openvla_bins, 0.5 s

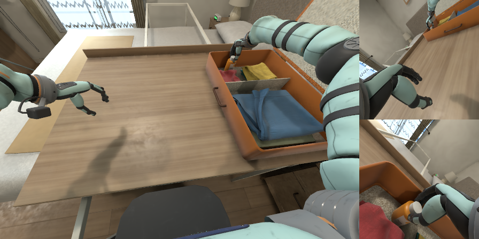R 284 -328 635, -4 47 88, -5 -88 47, 29, tips 13 18 104, 19 59 105, 3 60 105. L -260 -45 386, 14 51 85, -40 81 -43, 44, tips 12 -11 105, 18 -67 105, 4 -68 105. Base. Head -9 46. Camera 429, 3 -55 -84

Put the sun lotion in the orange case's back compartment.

128 129 125 128 128 128 125 128 126 128 127 131 128 128 131 128 128 128 128 128 128 128 139 128 128 128 128 128 128 128 128 128 128 128 128 128 128
